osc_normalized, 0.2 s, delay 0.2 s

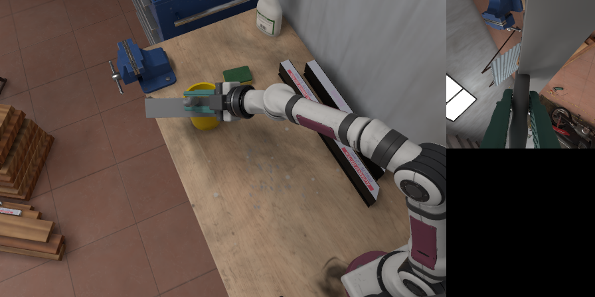R 536 279 1223, 66 57 -49, -73 32 -60, 22. Camera 64 361 1907, 43 -13 -89, -40 -91 -5

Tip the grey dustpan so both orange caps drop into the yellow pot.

[0.123, -0.031, 0.051, 0.058, 0.123, -0.042, 0.99]
